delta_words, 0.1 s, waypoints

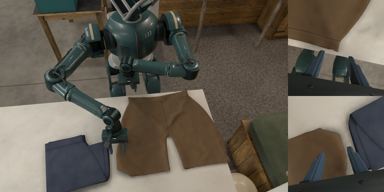R -121 965 371, 5 94 -33, -100 4 -5, 49. L -79 958 720, 1 100 0, -99 1 -11, 50. Base. Camera 1086, 0 82 58, 100 0 0

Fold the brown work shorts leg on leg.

R down 63 near 3 ccw 1 L right 1 down 76 away 7 close 3
